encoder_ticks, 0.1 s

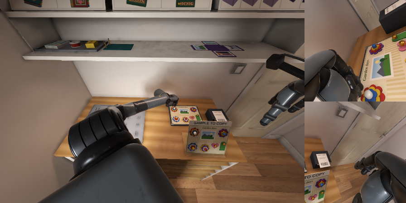R joints 95 50 -57 102 -108 96 -111, 505 13 476, 0 0 -100, 100 0 0, 96, tips 17 -13 122, 29 106 123, 6 107 125, -18 107 121. L joints 8 49 -14 81 57 -31 -6, 617 447 64, 23 -6 -97, -96 13 -23, 0, tips 25 -43 81, 23 -47 123, 6 -44 75, -13 -40 67. Torso joints 773. Base. Head 54 44. Camera 99 66 711, 42 58 -70, 81 -59 0
3132,2615,1401,3206,822,3140,787,96,17,-13,122,29,106,123,6,107,125,-18,107,121,2139,2606,1884,2973,2692,1697,1974,0,25,-43,81,23,-47,123,6,-44,75,-13,-40,67,773,0,0,2048,2661,2554

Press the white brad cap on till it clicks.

3132,2615,1400,3206,822,3139,787,96,17,-13,122,29,106,124,6,107,125,-18,107,121,2152,2641,1870,2941,2927,1734,1735,0,25,-43,80,23,-47,124,6,-43,75,-13,-40,67,773,0,0,2048,2661,2554
